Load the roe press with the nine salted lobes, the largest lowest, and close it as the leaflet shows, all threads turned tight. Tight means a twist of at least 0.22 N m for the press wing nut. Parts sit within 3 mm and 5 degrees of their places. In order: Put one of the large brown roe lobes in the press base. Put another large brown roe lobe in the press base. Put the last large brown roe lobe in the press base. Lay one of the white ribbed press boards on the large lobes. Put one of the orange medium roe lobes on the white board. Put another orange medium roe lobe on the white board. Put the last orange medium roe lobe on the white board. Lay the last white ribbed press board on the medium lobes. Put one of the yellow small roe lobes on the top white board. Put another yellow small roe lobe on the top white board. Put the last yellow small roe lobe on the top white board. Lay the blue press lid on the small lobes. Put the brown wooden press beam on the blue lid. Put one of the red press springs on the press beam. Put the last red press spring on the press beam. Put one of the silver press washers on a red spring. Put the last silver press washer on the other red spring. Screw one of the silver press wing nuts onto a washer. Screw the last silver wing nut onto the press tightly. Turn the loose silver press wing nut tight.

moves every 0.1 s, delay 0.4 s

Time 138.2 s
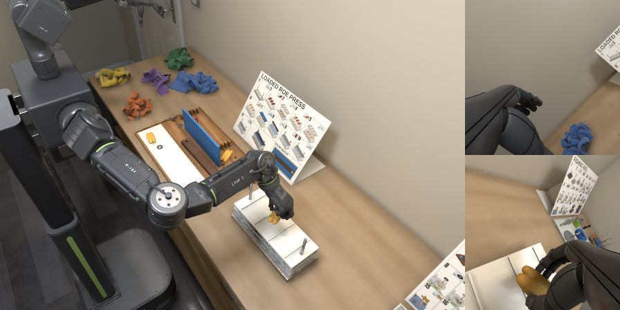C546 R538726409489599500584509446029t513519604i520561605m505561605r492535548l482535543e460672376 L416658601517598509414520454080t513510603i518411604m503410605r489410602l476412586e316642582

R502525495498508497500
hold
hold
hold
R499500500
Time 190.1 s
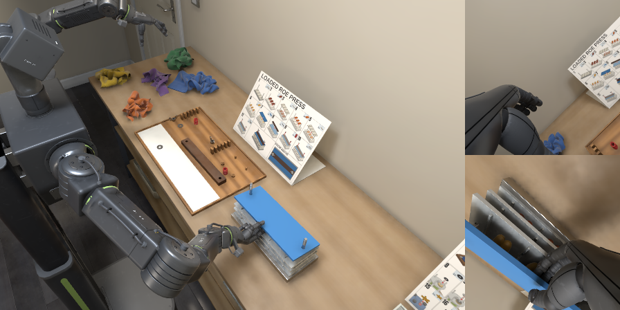C546 R524739406581487557509599510016t513526604i520553606m505555605r491535554l482533549e468666334 L425658561517598509414520453080t513510603i518411604m503410605r489410602l476412586e325642542

R486497489m500499500
R490498493i500501500
hold
hold
hold
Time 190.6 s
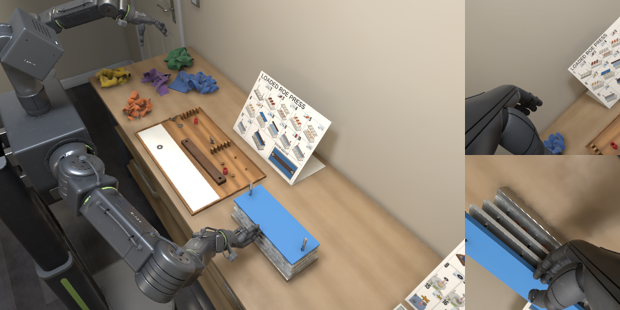C546 R519739403581487557509599510014t513526604i519551605m505554605r492534555l482533550e466666332 L424658561517598509414520454080t513510603i518411604m503410605r489410602l476412586e325642542

hold
hold
hold
hold
R499500498
hold
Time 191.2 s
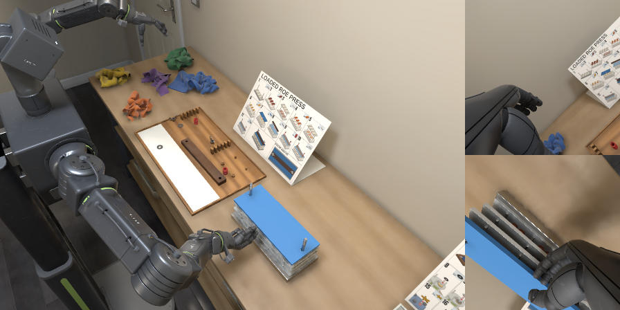C546 R517739402581487557509599510014t513526604i519552605m505553605r492534556l482533550e464666330 L425658561517598509414520453080t513510603i518411604m503410605r489410602l476412586e325642542

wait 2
R494492498504504503500t500497500i501504500m500503500
R488486497508507508500t500491500i501509500m500509500
R480481503514512514500t500486500i500514500m500514500
R475481511519514519500t500483500i500517500m500516500
R473484522522516523500m500512500
R473488530523517526500
